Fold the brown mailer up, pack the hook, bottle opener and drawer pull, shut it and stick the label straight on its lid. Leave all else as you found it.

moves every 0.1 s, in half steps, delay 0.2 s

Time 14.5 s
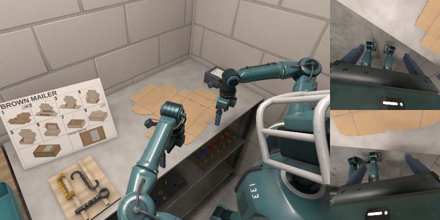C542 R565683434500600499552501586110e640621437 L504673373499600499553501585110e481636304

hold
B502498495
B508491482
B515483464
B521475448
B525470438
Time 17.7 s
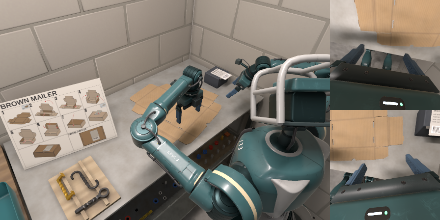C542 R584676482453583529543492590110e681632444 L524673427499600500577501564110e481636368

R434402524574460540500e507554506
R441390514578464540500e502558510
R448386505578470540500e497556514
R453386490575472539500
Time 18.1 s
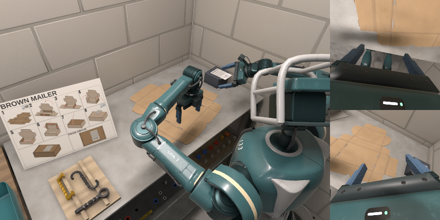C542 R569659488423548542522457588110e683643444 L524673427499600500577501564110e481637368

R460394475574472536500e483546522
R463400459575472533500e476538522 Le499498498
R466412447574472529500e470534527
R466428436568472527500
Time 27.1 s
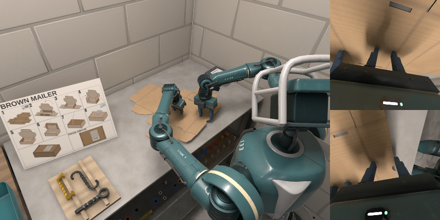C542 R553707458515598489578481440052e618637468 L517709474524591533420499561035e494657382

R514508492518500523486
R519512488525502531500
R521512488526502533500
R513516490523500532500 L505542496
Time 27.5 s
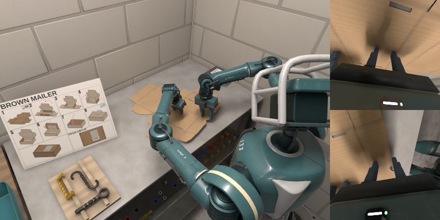C542 R555706457512599491578485440037e621635468 L517709474524591533420499561035e494657382

R502518499522500530500
R487512511518500523500
R479500517514500518500
R481482516510500515500
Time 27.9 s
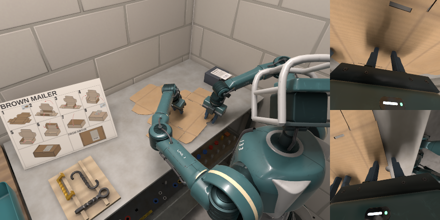C542 R557709455488599509578515439036e634636468 L517709474524591533420499561035e494657382

R488466513512500515500
R486456514513500516500e521484492
R479458519514500518500e519482493
R472460526514500518500e511490496
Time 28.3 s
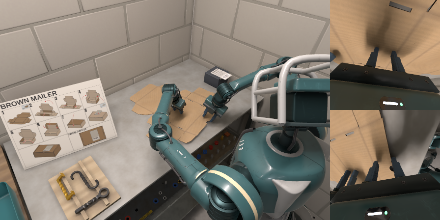C542 R555706457477595518575530441037e638636468 L517709474524591533420499561035e494657382

R464464533516500519500e504494499
R456474541516500519500
R450484543514500518500
R450496543510500515500
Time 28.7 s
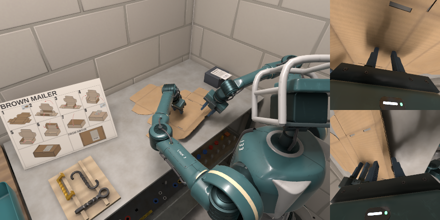C542 R550697460465590527571544445037e640633467 L517709474524591533420499561035e494657382

R450510543508500510500
R459518537505502507500
R469520529
R475520525
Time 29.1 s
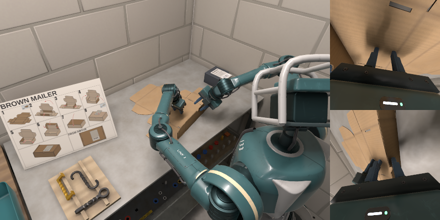C542 R541695467456583534566556449037e636634468 L517709474524591533420499561035e494657382

R481520518
R506500498498500494500
R531480479494500490500e516476492 L505538496
R545474467486500482500 L505518496
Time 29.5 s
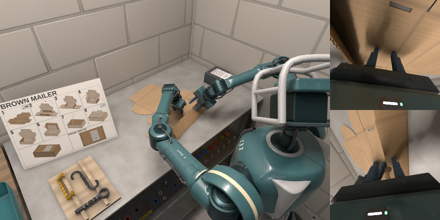C542 R536698471455582535564557449036e632636469 L517709474524591533420499561035e494657382

R547476467481500478500 L504492494
R543468468481500478500 L500462483496502506500
R543458477486500480500 L494432472497500510500
R555472515500504483500 L485420456495496515500
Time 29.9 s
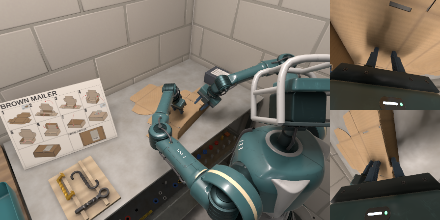C542 R544693466464589528570545445036e636631467 L518709474524592531421500561037e494656382

R570498554512508487500 L483426444492496518500
R580514574516508487500e558514490 L491444433490496525500
R582514578519508488500e555514487 L501464420487494528500
R580514578519508488500 L510486415484494530500
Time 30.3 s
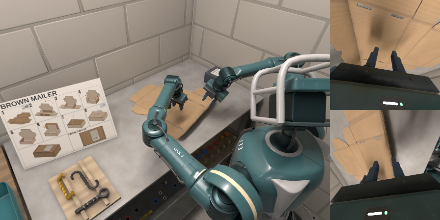C542 R555688469476593527573536442036e643630465 L515694465514595528420494560036e488645377

R575514572519508488500 L512500416484494532500
R548510546512506491500 L517508416484494532500e504456488
L519508415484494532500
R501500502 L519508415484494530500
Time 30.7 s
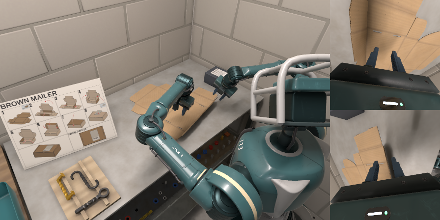C542 R572691485485590540573537443036e655634463 L517689449492598520420481557036e485635372

L519508415484494530500
L519506415483494533500
L516504421484494530500
L511504451490496519500
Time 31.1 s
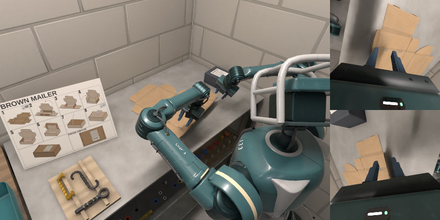C542 R574691487487590542573537443036e656635462 L520690431469595510423469556036e487627371

L504502481
hold
hold
R496516501508500510500 L496516501505500509500
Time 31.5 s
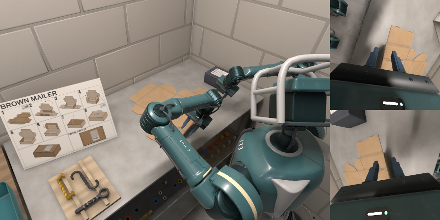C542 R574691487487590542573537443036e656635462 L523690420456590502427462557036e491624372

R493532503514500518500 L493532503513500516500
R490542506510500513500 L490540506510500513500
R485538510 L485538510
R484536513 L483538511
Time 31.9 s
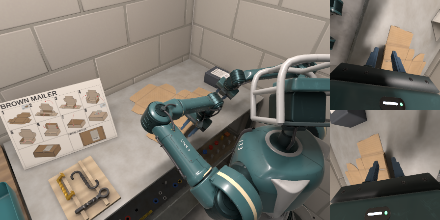C542 R573694487482586547571545445036e658637462 L522694421450587506429456555036e492624373

R485534512500500500464 L485536510500500500464
R491522505 L492522507
R496508501
hold
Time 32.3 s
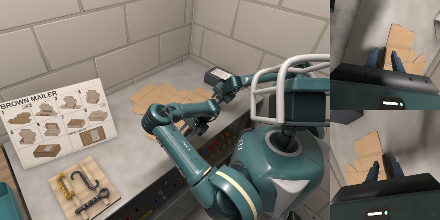C542 R570702489480585548570547446031e655639464 L519701423448585507430453554032e492628375

hold
hold
hold
hold
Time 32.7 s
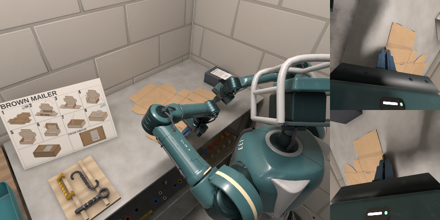C542 R569703490480585548570547446003e654640464 L518702423448585507430453554003e492629375

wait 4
R497500499502496499500 L497500499498504501500
R485494495507480491500e488486502 L488494496491520504500
R472490489513462484500e478480504 L476490492481538507500
R461488483514452482500 L468488489477548507500
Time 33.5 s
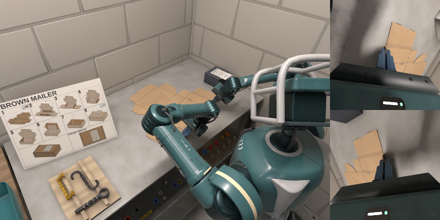C542 R569703490480585548571547448002e654640464 L518702423447585508432453556002e492629375

R457488478514452480500 L467490487477550507500
R453488473514452482500 L464492486478550509500
R450490466514452482500 L464492484479552508500
R449494458514452482500 L463494482479554508500
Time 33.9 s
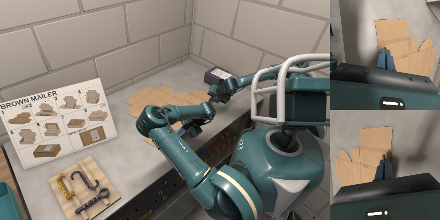C542 R561701486475583549590539480002e648636465 L511700421446583512458461582002e488626371

R450494453512452482500e451474502 L463496482479554506500
R451496451512454480500 L464498484479556506500
R450496449512456480500 L464498486479558508500e473486448
R452498448511456483500 L469500486481558507500e475488447
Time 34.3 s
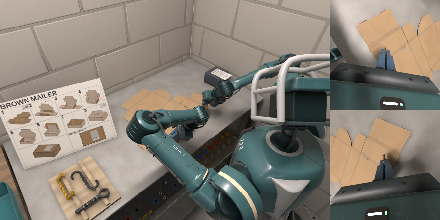C542 R551699476469582548595526516002e639631466 L503698417447582520495474596002e482623362

R456498448511456483500 L474502489481558507500
R460498451509456484500 L479502495483560507500
R464500456508456482500 L483504500483560507500
R468502463508456482500 L490504506483560507500
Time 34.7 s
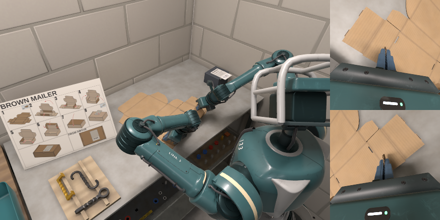C542 R541698465465583543587512548002e628627466 L497697415453583529536488592002e476620351

R474504467506456483500 L495504510485562506500
R481504473507456484500 L502506516485562506500
R485504478507456484500e489488494 L507506519487562505500e496500484
R488504479507454484500 L510506520490560506500
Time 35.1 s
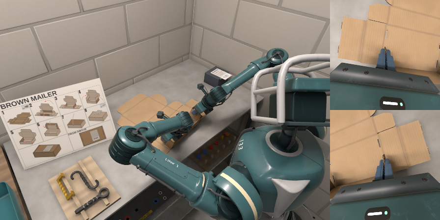C542 R535698457462585536568500574002e621624465 L496698417464586537572501569003e473621343

R489504478507454484500 L511504517490560506500
R493506477508454486500 L513504512492560507500
R495506476508452488500 L516504509493560509500
R499506477508452488500 L519504504493560509500
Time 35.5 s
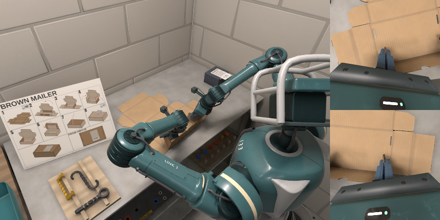C542 R532699452460588527540490591002e619622464 L498698420476588541594511532003e472621341

R499506477510452487500 L518504502493560509500e496500489
R502506478510450487500 L519504499495558508500e496500489
R505506481508452488500 L518504495495552508500e497502493
R505506492506468493500 L511502496496534506500
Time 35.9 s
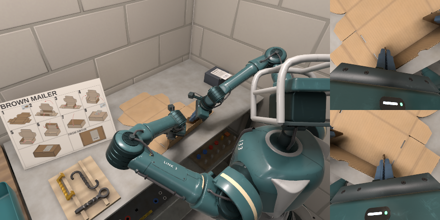C542 R531700446459589518505482598002e618622464 L503699421488590543598518489003e471621340

hold
R506504504501498497500
hold
R505502509500506500500 L495500498501496497500
